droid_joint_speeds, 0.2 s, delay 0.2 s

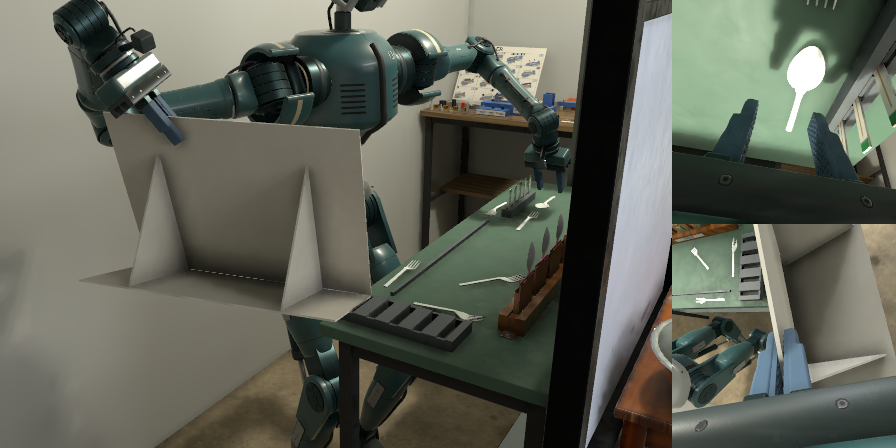R joints 118 107 -76 87 -64 115 -30, 259 -557 392, 37 46 -81, 48 -84 -26, 3. L joints 81 104 -112 114 55 -71 -57, 242 577 63, -5 39 -92, -98 -18 -2, 47. Torso joints 407. Base. Camera 1196 -1065 623, -70 62 -34, 67 74 -1

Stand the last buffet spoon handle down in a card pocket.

[0.00, 0.00, 0.00, 0.00, 0.00, 0.00, 0.00, 1.00, 0.00, -0.02, 0.00, -0.04, 0.03, -0.01, 0.00, 0.57, 0.000, 0.000, 0.000, 0.00]
